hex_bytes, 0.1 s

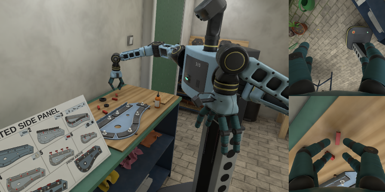R -184 541 1440, 0 100 0, 93 0 36, 25, tips 18 -21 131, 19 20 131, -19 20 131, -19 -20 131. L 218 320 503, 0 100 0, -29 0 96, 112, tips 19 66 131, 19 -66 131, -19 -66 131, -19 66 131. Base. Camera 1444, 2 38 92, 100 -5 0

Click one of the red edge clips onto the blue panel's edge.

80B8078547FC7FE839C66800800800800800800800800800800800800800800800800800800000800800800800800800800800800800800800800800800
